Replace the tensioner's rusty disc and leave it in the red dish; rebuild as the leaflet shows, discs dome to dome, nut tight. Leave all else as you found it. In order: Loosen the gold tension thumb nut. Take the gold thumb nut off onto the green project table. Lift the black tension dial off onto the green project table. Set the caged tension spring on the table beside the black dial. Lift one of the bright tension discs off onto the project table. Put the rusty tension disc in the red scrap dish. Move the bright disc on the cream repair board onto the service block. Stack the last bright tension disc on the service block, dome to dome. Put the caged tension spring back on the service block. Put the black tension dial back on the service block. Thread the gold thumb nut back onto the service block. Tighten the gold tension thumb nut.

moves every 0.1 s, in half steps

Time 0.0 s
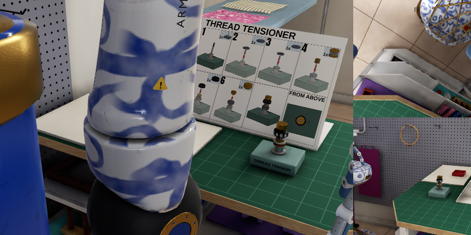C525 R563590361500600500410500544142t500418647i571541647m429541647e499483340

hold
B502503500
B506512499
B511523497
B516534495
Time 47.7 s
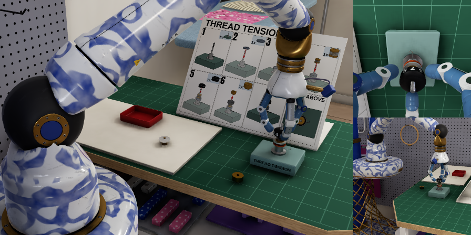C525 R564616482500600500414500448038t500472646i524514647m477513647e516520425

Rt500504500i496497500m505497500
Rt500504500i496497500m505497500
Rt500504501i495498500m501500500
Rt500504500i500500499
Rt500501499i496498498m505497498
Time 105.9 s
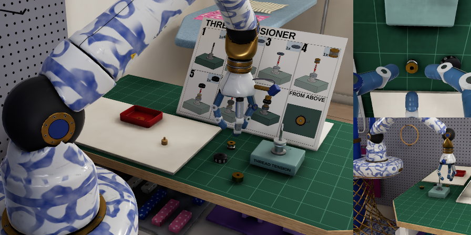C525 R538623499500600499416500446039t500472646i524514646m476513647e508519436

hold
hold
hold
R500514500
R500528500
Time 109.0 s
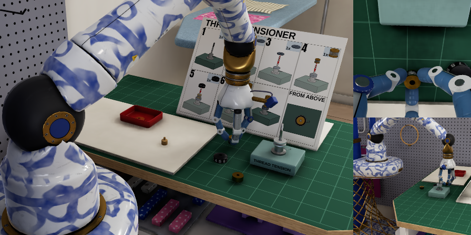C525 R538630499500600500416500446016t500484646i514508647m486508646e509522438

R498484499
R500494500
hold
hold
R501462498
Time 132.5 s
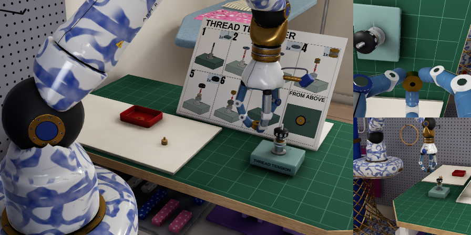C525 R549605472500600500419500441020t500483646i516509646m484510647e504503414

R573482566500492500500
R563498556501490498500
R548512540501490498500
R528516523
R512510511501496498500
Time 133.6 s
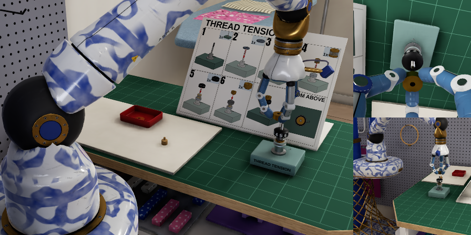C525 R561606483500600500424500435020t500483646i516509646m484509647e513516423

hold
R508500496
R515500493
R516502495
R512502497
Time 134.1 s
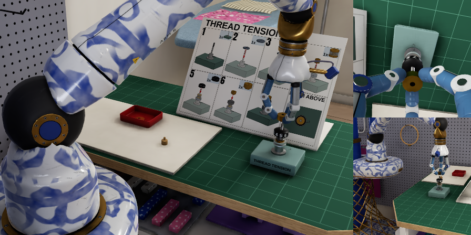C525 R564607482500600500424500435020t500483646i516509646m484509647e514517423

R507504498
R501506498
R497510500
R496510502
R496508502
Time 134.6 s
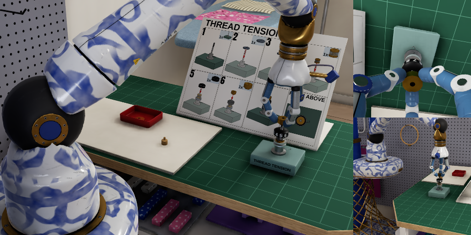C525 R564609482500600500424500435020t500483646i516509646m484509647e515518423

hold
hold
hold
R501504498
R501508498
R501510498
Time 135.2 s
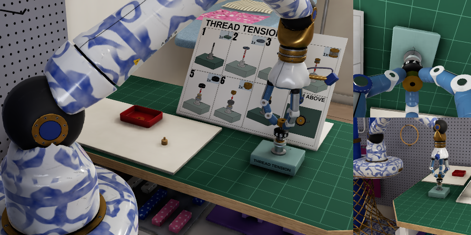C525 R564610482500600500424500435020t500483646i516509646m484509647e515518423

R500506500
R500504500
hold
hold
R500500500500546500500
R500500500500594500500
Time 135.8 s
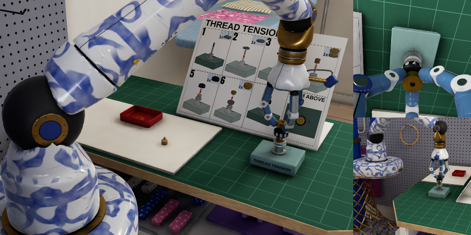C525 R564611482500600500417500445020t500483646i516509646m484509647e515518424

R500500500500614500500
R502500501500614500500
R502500501500614500500
R500500500500614500500
R500500500500612500500
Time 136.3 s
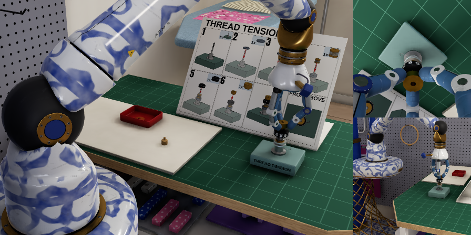C525 R564611482500600500410500544020t500483646i517509646m485510647e511516429

R502500501500612500500
R502500501500614500500
R500500503500614500500
R500500503500614500500i491498497m508493495
R502500501500614500500
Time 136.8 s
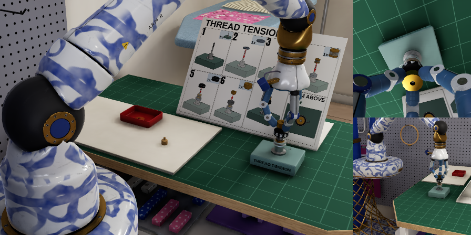C525 R564611482500600500492500600020t500482646i517508646m485509646e506516435

R502500501500614500500
R502500501500614500500
R502500501500614500500
R502500501500614500500
R500500500500614500500
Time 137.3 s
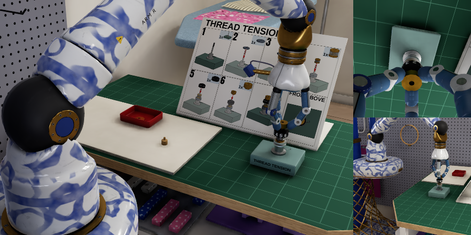C525 R564611482500600500583500556020t500481647i516508646m485508646e502517440

R500500500500614500500t500507497i492500497m507495496e479506525
R500500500500612500500
R502500501500612500500
R503500500500614500500
R501500498500614500500
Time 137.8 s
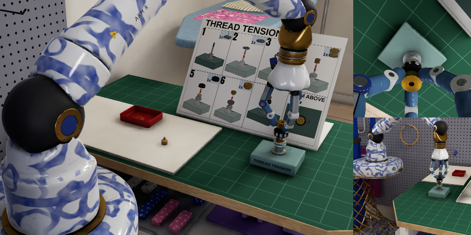C525 R564611482499600500594501467020t500482646i515509646m483508646e498519446

R500500500500614500500
R500500500498614499500
R500500500498614499500
R500500500500614500500t500507497i494497497m509495495
R500500500500612500500
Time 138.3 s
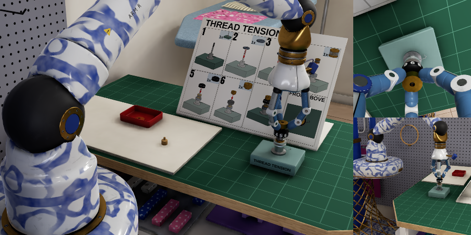C525 R564611482500600500508500400020t500482646i515509646m483509646e494521451

R500500500500612500500
R500500500500614500500
R500500500500612500500e485520524
R500500500500602500500
R498500499499590502500
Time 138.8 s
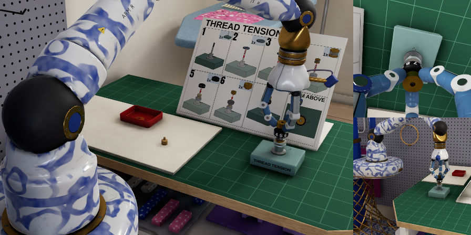C525 R564611482500600500426500433020t500483646i516509646m484509646e490526456

R498500499499572502500e484532528
R500500500500540500500
R499500502
hold
Rt500505498i494498498m508495497
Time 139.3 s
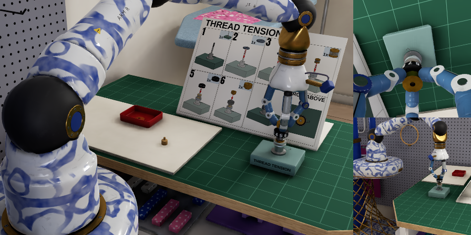C525 R564611482500600500405501469020t500483646i516509646m484509646e488529460

hold
Ri495498498m507495497
Rt500502499i498499499m503498498
Rt500499500i500500499m500500499
Rt500499500i501501500m499501500
R500500500500496500500t500498500i501501500m498501500
R500500500500460500500t500498500i502501500m498501500
R500500500500418500500t500495500i504503500m496502500
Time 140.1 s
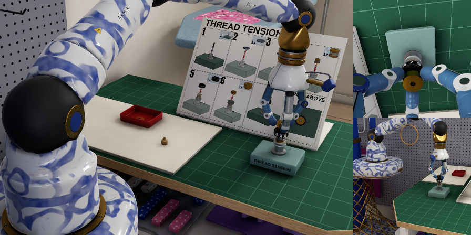C525 R564612482500600500413500451026t500479646i519510646m482511646e488529460

R500498500500394500500
R500498500500386500500e508486486
R500498500500386500500t500498500m498501500
R500500500500386500500
R500500500501386498500
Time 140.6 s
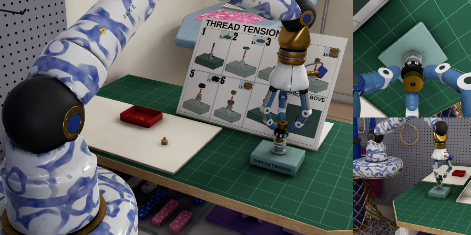C525 R564611482500600500487500401034t500475646i522512646m479512646e491525455

R501498498501386498500
R498498499500388500500
R500498500500388500500
R500500500500386500500
R500498500500386500500
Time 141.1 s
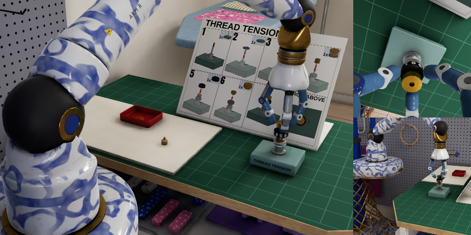C525 R564611482500600500585500447034t500474646i522512646m478513646e495521450

R500500500500386500500e512490484
R500500500500386500500
R501498498500388500500
R501498498500388500500
R500500500500386500500
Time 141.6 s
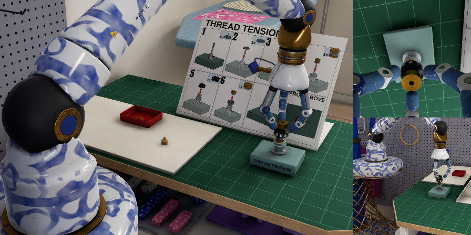C525 R564611482500600500588500547034t500474646i522512646m478513646e498518445

R500500500500386500500
R500498500500388500500
R500498500500388500500
R500500500500386500500
R498500499500386500500
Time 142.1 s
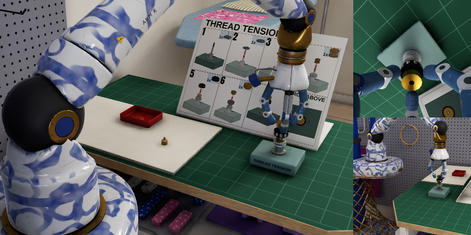C525 R564611482500600500504500600034t500474646i522512646m478513646e503516439

R498498499500386500500
R500498500500388500500
R500500500500388500500
R500500500500386500500e512502487
R500500500500386500500
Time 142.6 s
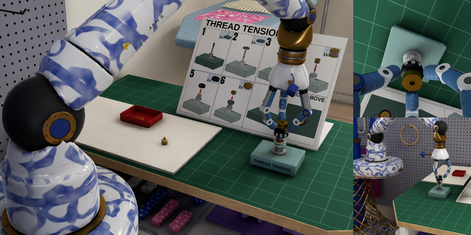C525 R564611482500600500416500554034t500474646i522512646m478513646e507516434

R500500500500386500500
R500498500500386500500
R500498500500388500500
R498500499500388500500
R498502499500390500500
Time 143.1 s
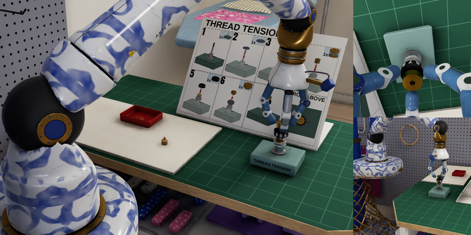C525 R564611482500600500411500455034t500474646i522512646m478513646e511517429

R500500500500424500500
R500500500501468498500
R500500500
R500498500500500500500
hold
